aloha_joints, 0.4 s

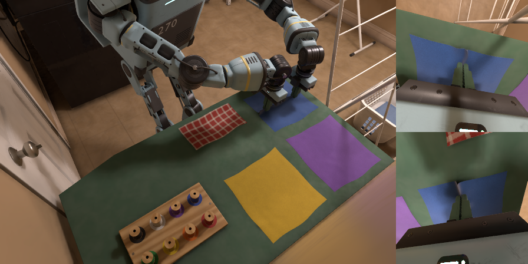R joints 85 -13 -75 49 57 -88 -19, 518 100 830, 1 0 -100, -98 21 -1, 2. L joints 78 36 -65 77 63 -87 -67, 557 263 813, 0 0 -100, 97 -23 0, 2. Torso joints 455. Base. Camera 806 -610 1645, -40 42 -81, 72 70 0
[1.353, 0.621, -1.142, 1.347, 1.107, -1.527, -1.170, 0.02, 1.481, -0.227, -1.300, 0.853, 0.996, -1.540, -0.336, 0.02, 0.455, 0.000, 0.000, 0.000]

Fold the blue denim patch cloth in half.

[1.356, 0.629, -1.138, 1.372, 1.111, -1.541, -1.160, 0.01, 1.488, -0.210, -1.293, 0.891, 1.000, -1.563, -0.322, 0.01, 0.455, 0.000, 0.000, 0.000]
